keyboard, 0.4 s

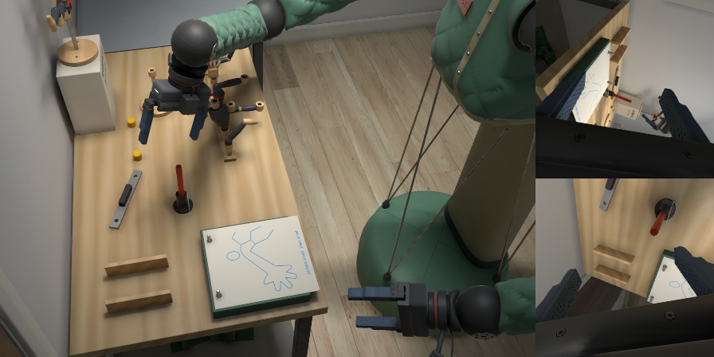R -197 827 838, -31 92 -26, 77 40 50, 110. L 171 920 492, -95 26 17, -26 -97 4, 88. Base. Camera 1071, 1 75 66, 100 -1 0

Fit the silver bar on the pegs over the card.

R> a33 f2 w11 i12 q14 j6
